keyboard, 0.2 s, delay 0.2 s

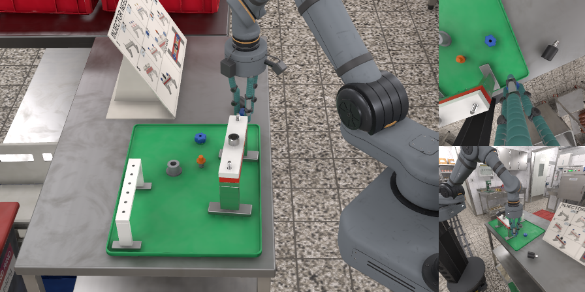R 37 992 1343, -1 100 2, -27 -2 96, 25. Camera 1090, -2 63 77, 100 3 0

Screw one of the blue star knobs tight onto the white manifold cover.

> a4 r20 s15 q7 x10
